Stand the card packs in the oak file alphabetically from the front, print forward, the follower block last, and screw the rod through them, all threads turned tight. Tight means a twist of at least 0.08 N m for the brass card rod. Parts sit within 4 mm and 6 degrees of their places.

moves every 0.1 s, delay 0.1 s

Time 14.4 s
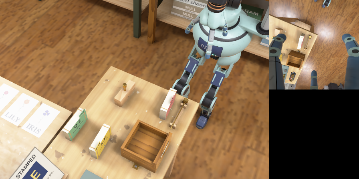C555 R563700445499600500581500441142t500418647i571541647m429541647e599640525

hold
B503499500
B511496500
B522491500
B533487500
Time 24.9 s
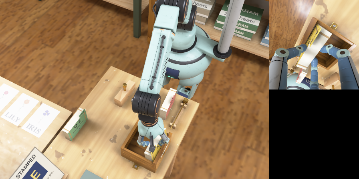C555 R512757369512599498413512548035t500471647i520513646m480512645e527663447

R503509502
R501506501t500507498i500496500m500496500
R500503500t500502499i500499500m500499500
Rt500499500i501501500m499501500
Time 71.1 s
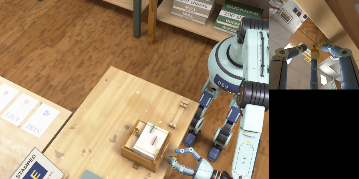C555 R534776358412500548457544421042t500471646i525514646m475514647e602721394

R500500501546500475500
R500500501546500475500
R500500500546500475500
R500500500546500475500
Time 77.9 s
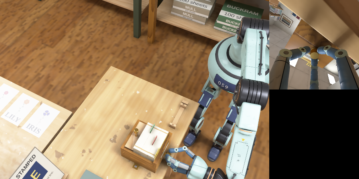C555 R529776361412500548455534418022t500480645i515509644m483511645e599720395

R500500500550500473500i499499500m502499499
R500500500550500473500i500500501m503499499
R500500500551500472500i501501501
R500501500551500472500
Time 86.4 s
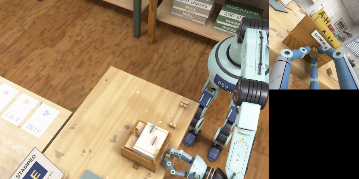C555 R528777362412500548548491587015t500482645i514509646m489506646e599719395

R501499500449500528500i481488488
R501499500449500528500
R501499500449501528500
R501498501449501528500
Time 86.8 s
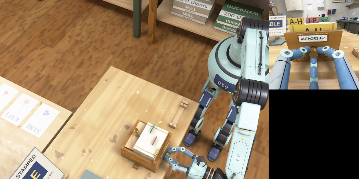C555 R528777361412500548537563568015t500482645i513509646m488505646e599719395

R501498501448501529500
R502499502448501529500
R502499502449500528500
R502499503449500528500
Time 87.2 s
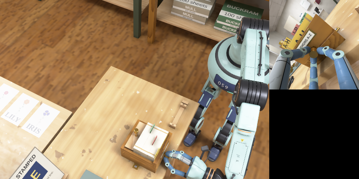C555 R528777361412500548494599490016t500482645i512509646m487505646e599720395

R502499503448501528500i484487489m521491487
R502500503448501528500
R502501503449501528500
R502501503449501527500
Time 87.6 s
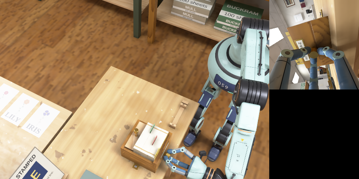C555 R528776361412499548459553426016t500483645i512510646m487506647e599720395

R502501503449501527500i484485488
R502502503449501527500
R502502503449500527500
R502503502449500528500
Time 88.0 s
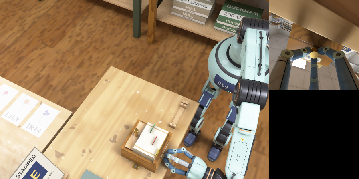C555 R528776361412500548454468417016t500483645i512511646m488507647e599719395

R501503502449501528500i483484488m522489486
R501503502449501527500
R501503501449500527500
R501503501448500528500t500508496i487489492m515492491
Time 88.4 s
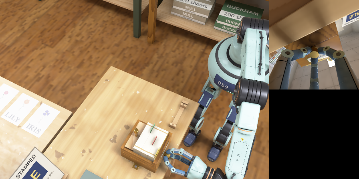C555 R528776362412500548483407468016t500483645i514510646m489508646e599719395

R501503500448500528500t500502499i496497498m504497498
R500502500454500525500t500499500i500501500m498500500
R500502500475500513500t500497500i502502500m496501500
R500501500500500500500t500496500i503503500m495502500
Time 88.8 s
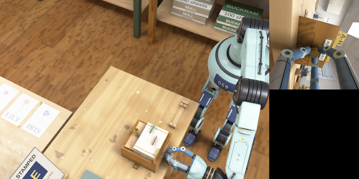C555 R528776362412500548518407533018t500482645i515511647m488508647e599719395

R500501500525500486500t500496500
R500501500543500476500t500500499
R500500500549500473500t500501500i502500500m496502500
R500500500550500473500t500500501i502499500m496502500
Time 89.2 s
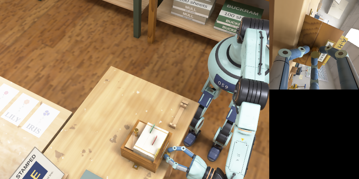C555 R528777362412500548497400495026t500479645i518514647m484510647e599719395

R500500500551500472500t500498502
R500500500551500472500
R500500500551500472500t500498501i501499500m499500500
R500500500551500472500t500499500
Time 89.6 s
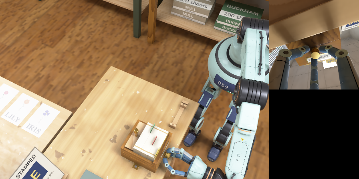C555 R528777362412500548464433435030t500478647i519513647m480512647e599720395

R500500500551500472500
R500500500550500472500
R500500500551500472500
R500500500552500472500
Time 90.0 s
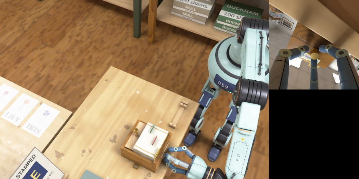C555 R528777362413500548453524415031t500477647i520512647m480512647e599719395

R500500500551500472500
R500500500550500472500
R500500500551499472500
R500500500551499473500
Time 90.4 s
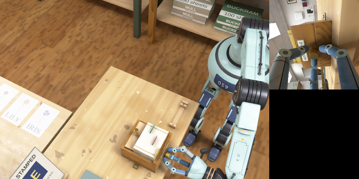C555 R528776362413500548480590463031t500477647i520512647m480512647e599719395

R500500500552500472500
R500501500551500472500
R500500500550500472500
R500500500551500473500
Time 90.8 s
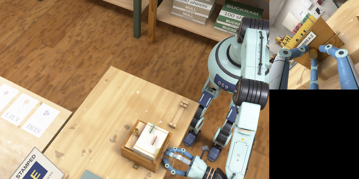C555 R528777362412500548516594529031t500477647i520512647m480512647e599719395

R500500500551499473500
R500500500551500472500
R500500501550500472500
R500500500550500472500t500505500i495497500m504498500
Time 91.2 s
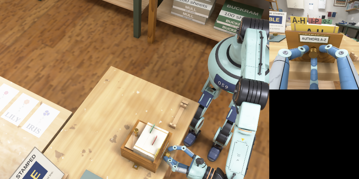C555 R528777362412500548547524585030t500477647i520512647m480511646e599719395

R500500500551500472500
R500501500547499475500t500505500
R500500500527499485500t500501500i495497500m504498500
Rt500499500i499499499m504498500
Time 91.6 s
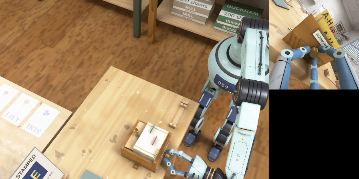C555 R528777362412500548541448575022t500481647i516510647m484509646e599719395

Rm504498500
R500500500500500500500m504497500
Rm504497500
R500500500495500503500t500501500m501500500
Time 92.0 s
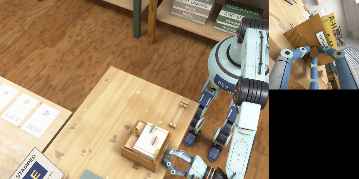C555 R528776362412500548540445573020t500480647i516510647m487508647e599719395

R499500500478500512500t500507497i492495496m507496495
R499500499461500521500t500512494i486491492m514492491
R500500499454500525500t500516493i481489489m518488488
R500500500453501526500t500516493i481489489m519488487
